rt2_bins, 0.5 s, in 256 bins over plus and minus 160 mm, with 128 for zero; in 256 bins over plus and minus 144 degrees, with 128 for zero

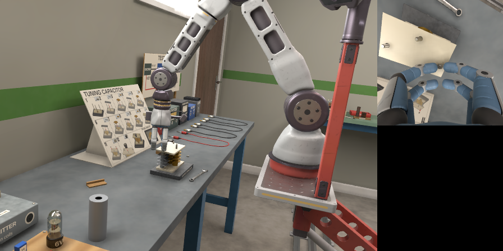R 709 42 92, 0 0 -100, -40 92 0, 10, tips 18 -12 131, 18 14 131, -18 11 131, -18 -12 131. Base. Camera 281 1070 442, 29 -93 -22, -94 -32 9

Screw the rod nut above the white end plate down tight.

0 125 132 128 128 128 146 247 128 128 127 128 125 127 128 124 126 128 132 127 128 128 128
